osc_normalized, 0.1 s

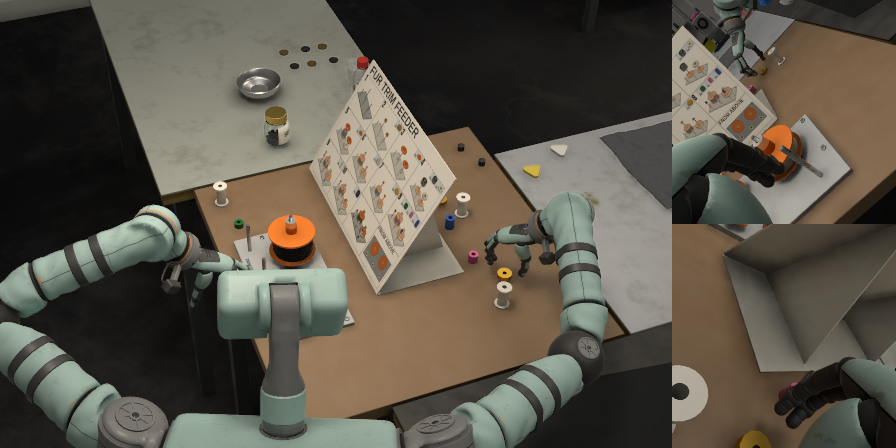R 693 -383 36, 0 0 -100, 52 85 0, 50, tips 12 8 104, 18 71 105, 4 70 105. L 501 140 132, 0 0 -100, -45 89 0, 81, tips 13 11 103, 18 -89 104, 4 -89 106. Base. Camera -699 -111 1428, 73 3 -68, 4 -100 0

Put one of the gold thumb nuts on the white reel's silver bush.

[0.000, 0.004, -0.027, 0.000, 0.000, 0.000, 0.10, 0.000, 0.038, 0.000, 0.000, -0.035, 0.000, 0.000, -0.035, 0.000, 0.000, 0.000, 0.000, 0.000, 0.000, 0.000, -1.00, 0.000, 0.000, 0.000, 0.000, 0.000, 0.000, 0.000, 0.000, 0.000, 0.000, 0.000, 0.000]
